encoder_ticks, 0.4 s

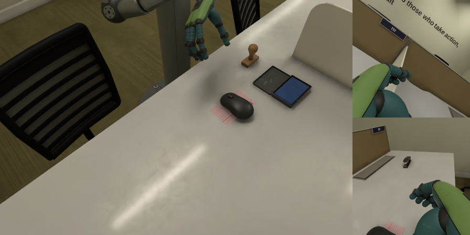R joints 14 8 -51 116 -44 -103 115, 484 -67 174, 66 15 -73, 36 -92 13, 80, tips 15 -1 125, 21 94 126, 4 94 125, -13 95 121, -28 96 107. L joints -25 22 5 140 6 -34 96, 445 230 270, 72 -65 -25, -68 -73 -5, 96, tips 15 12 123, 21 -106 124, 4 -106 125, -13 -107 122, -28 -104 102. Camera 965 -358 646, -54 19 -82, 39 92 -5
2207,2138,1465,3373,1545,878,3360,80,15,-1,125,21,94,126,4,94,125,-13,95,121,-28,96,107,1761,2297,2100,3642,2111,1659,3139,96,15,12,123,21,-106,124,4,-106,125,-13,-107,122,-28,-104,102

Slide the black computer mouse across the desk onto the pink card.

2202,2140,1462,3385,1538,870,3354,80,15,-1,125,21,95,125,4,95,125,-13,95,121,-28,96,107,1761,2296,2100,3642,2110,1658,3139,96,15,12,123,21,-106,124,4,-106,125,-13,-107,122,-28,-104,102
